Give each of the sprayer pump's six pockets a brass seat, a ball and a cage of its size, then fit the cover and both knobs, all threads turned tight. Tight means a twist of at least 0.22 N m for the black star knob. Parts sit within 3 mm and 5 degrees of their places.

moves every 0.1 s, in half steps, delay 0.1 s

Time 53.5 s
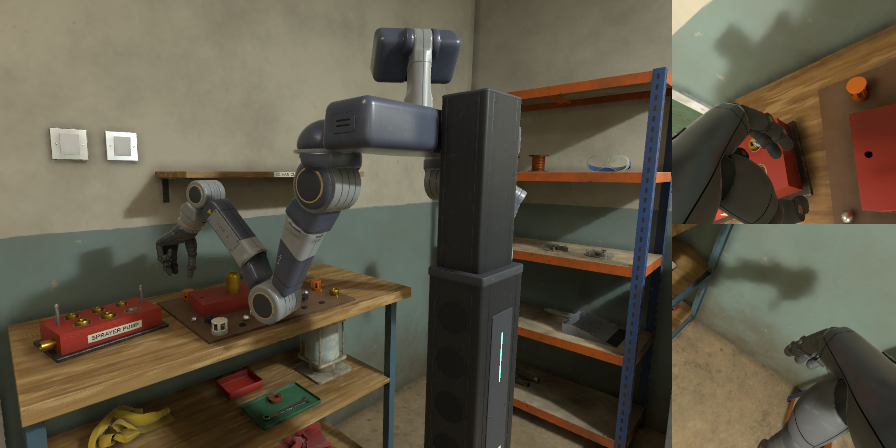C507 R635570611500600500433500574096t515488623i521606624m504606625r487607622l472604602e620557539 L404564500499600500588501453047t515484624i524422626m506423625r490459565l478461559e470570461

L599516541499506498500
L596516544
L595516545499504498500
L593518548500504500500
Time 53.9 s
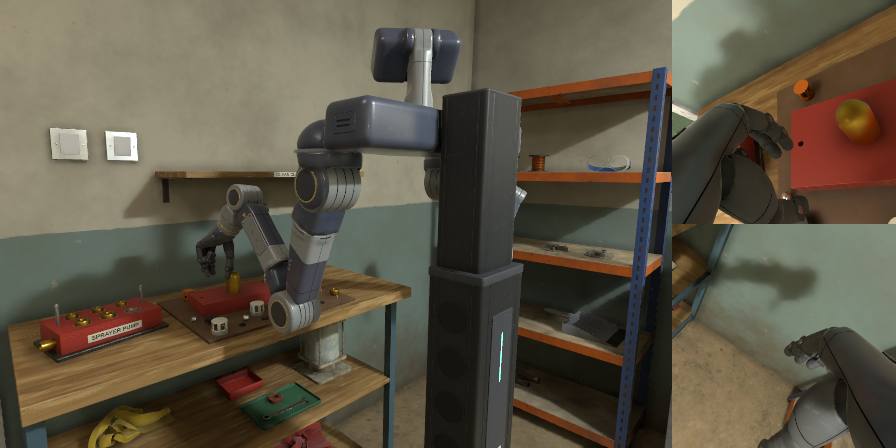C507 R635570611500600500433500574096t515488623i521606624m504606625r487607622l472604602e620557539 L425567510500600500587500450047t515484624i524422626m506423625r490460566l479461559e480575459

L591518551502504499500
L591518553502504499500
L591520553499504498500
L591520551499504498500
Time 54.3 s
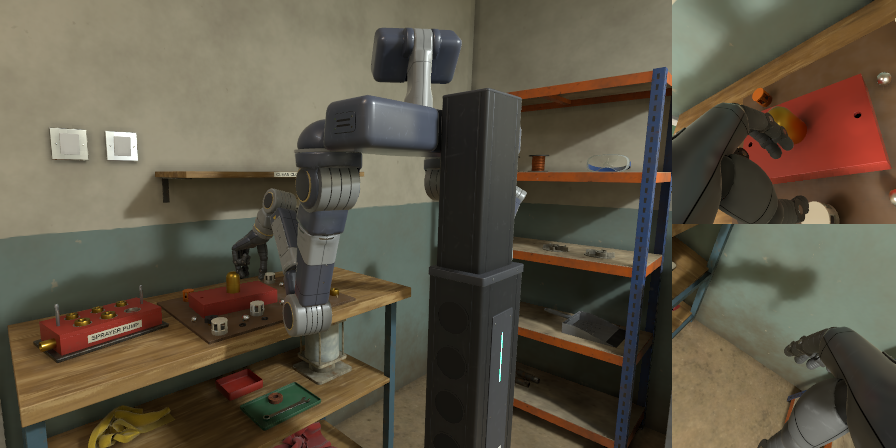C507 R635570611500600500433500574096t515488623i521606624m504606625r487607622l472604602e620557539 L446571521499600500585501448047t515484624i524422626m506423625r490460566l479461559e487576457

L589518552500504500500
L591518553500504500500
L591518553502504499500
L591518553502504499500
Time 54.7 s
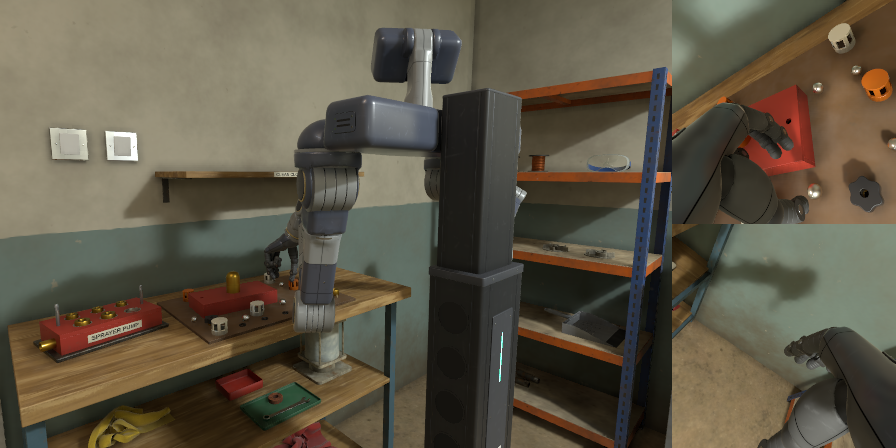C507 R635570611500600500433500574096t515488623i521606624m504606625r487607622l472604602e620557539 L466575533500600500584500446047t515484624i524422626m506423625r490460566l479461559e490576460

L591518551500504500500
L589518552500504500500
L588520550501504497500
L583520548501504497500
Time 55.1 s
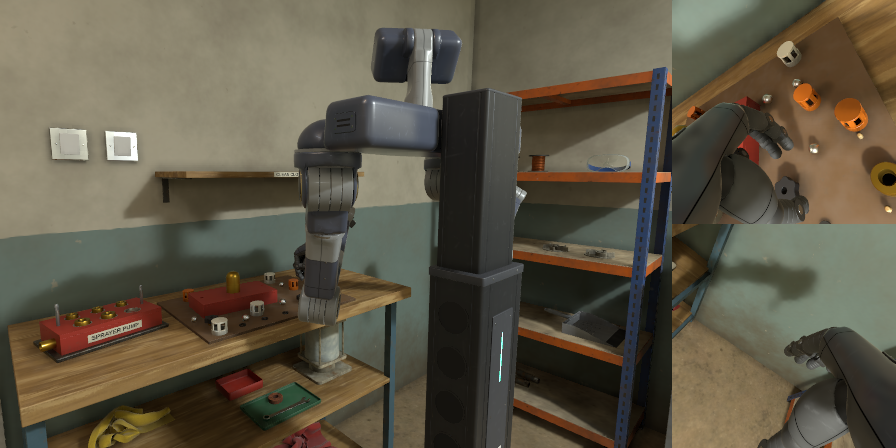C507 R635570611500600500433500574096t515488623i521606624m504606625r487607622l472604602e620557539 L485579545499600500582501443047t515484624i524422626m506423625r490460566l479461559e493573467

L565520538502504499500
L545520525
L522512510
hold
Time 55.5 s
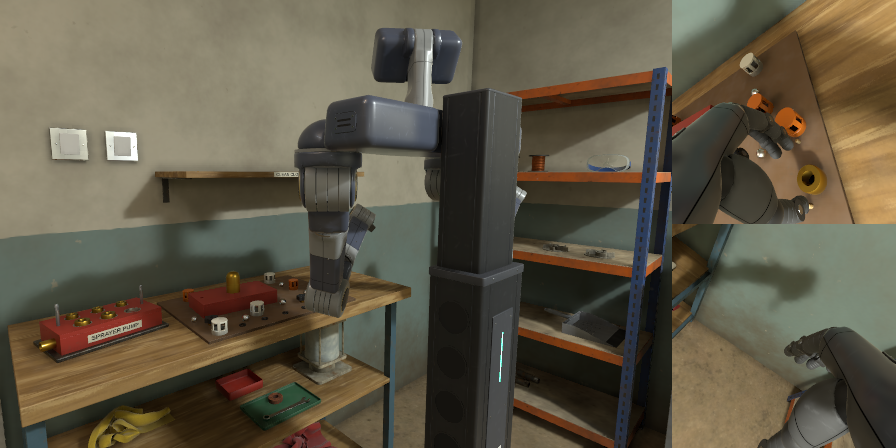C507 R635570611500600500433500574096t515488623i521606624m504606625r487607622l472604602e620557539 L500584554500600500581500442047t515484624i524422626m506423625r490460566l479461559e497571473

hold
hold
hold
hold
